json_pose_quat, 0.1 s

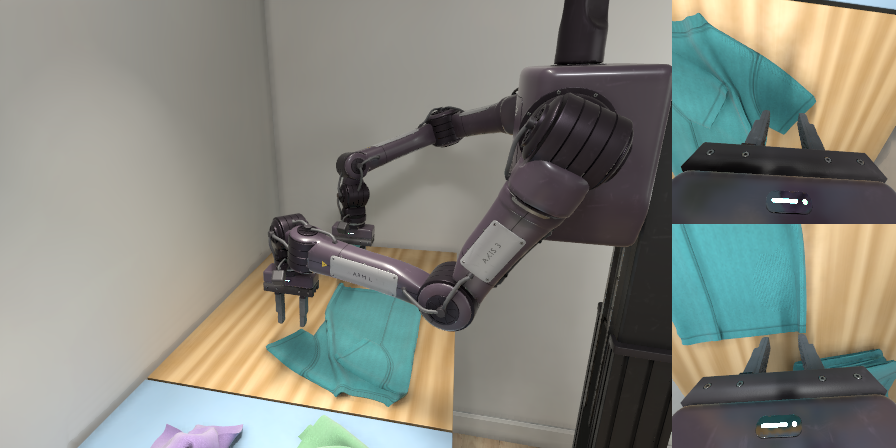R 522 -219 82, 4 1 -100, 100 8 4, 40. L 563 87 86, 4 1 -100, 100 9 4, 40. Base. Camera 165 847 610, 33 -88 -34, -94 -34 -3
{"right": {"position": [0.522, -0.219, 0.082], "rotation": [0.011, 0.677, 0.736, 0.015], "gripper": 0.040}, "left": {"position": [0.563, 0.087, 0.086], "rotation": [0.012, 0.675, 0.737, 0.016], "gripper": 0.040}, "base": [0.000, 0.000, 0.000]}

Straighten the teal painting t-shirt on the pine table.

{"right": {"position": [0.538, -0.217, 0.066], "rotation": [0.006, 0.677, 0.736, 0.006]}, "left": {"position": [0.585, 0.088, 0.071], "rotation": [0.007, 0.675, 0.737, 0.007]}}
